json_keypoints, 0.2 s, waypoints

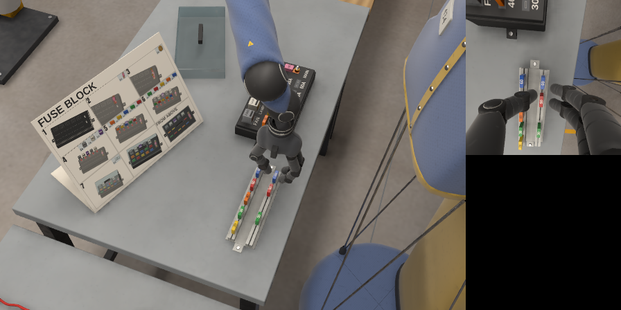R 427 -54 81, 0 0 -100, -97 24 0, 22, tips 0 -23 177, 15 21 178, -15 21 178. Base. Camera 462 737 1251, 6 -58 -81, -99 -10 0
{"arm": {"points": [427.6, -54.2, 201.2, 447.5, -59.1, 81.2, 407.2, -48.9, 81.3], "thumb": [0.0, -22.6, 176.7], "index": [15.2, 21.4, 178.4], "middle": [-15.2, 21.5, 178.0]}, "base": [0.0, 0.0, 0.000]}

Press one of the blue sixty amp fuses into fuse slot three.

{"arm": {"points": [426.1, -60.8, 188.8, 446.1, -66.2, 68.8, 406.3, -56.2, 68.8], "thumb": [0.0, -21.9, 176.6], "index": [15.2, 20.9, 178.4], "middle": [-15.2, 21.6, 177.9]}, "base": [-0.2, -0.3, -0.001]}
